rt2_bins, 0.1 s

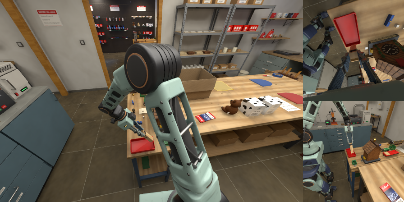R 408 154 177, 5 -49 -87, 100 8 1, 29. Base. Camera 6 127 738, 78 -8 -62, -10 -100 0

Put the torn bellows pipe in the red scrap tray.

0 128 129 124 128 128 128 208 128 128 128
